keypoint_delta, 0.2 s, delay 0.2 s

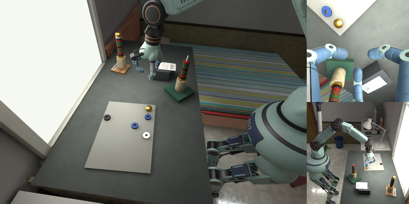R -3 395 533, -8 100 2, -25 -4 97, 40, tips 0 -28 133, 25 14 133, -24 14 132. Base. Camera 573, 4 74 67, 100 -5 0

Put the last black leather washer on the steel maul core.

R432542450495500496484498502t500500500i501500500m500500500 B500500500
